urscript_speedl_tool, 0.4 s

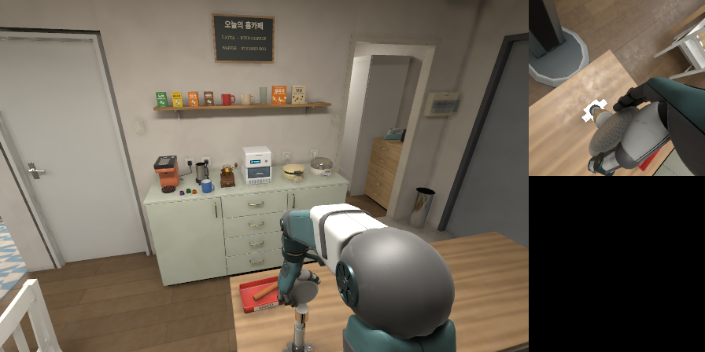R 116 571 488, 56 80 22, -74 60 -29, 78, tips 15 0 124, 21 89 126, 4 97 125. Base. Camera 856, 0 39 92, 100 0 0

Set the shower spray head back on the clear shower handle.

speedl(in_tool([-0.005, 0.039, 0.046, 0.00, 0.00, 0.00]), a=5)
rq_move(85)
set_thumb([0.000, 0.004, -0.002])
set_index([0.000, -0.003, 0.000])
set_middle([0.000, 0.000, 0.000])
set_base([0.000, 0.000, 0.000])
